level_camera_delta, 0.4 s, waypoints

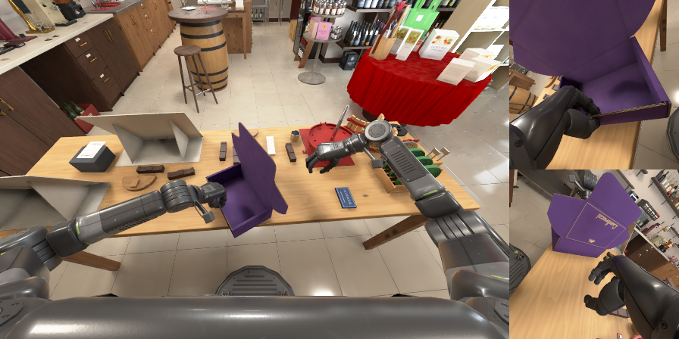R 237 511 401, -17 99 2, -98 -17 10, 28, tips 15 25 124, 24 68 125, 6 68 125, -10 41 66, -21 39 59. L -136 604 302, -1 100 0, -63 0 -78, 0, tips 12 -39 123, 24 -48 124, 7 -54 125, -10 -43 56, -22 -42 51. Base. Head 0 52. Camera 1464, 0 79 62, 100 0 0

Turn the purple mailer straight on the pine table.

R500500500500500500501t501500500i500499500m500499500r500500500l500500500 L517501487500463500500t510461476i495514492m497523485r500500500l501500501 B500500500
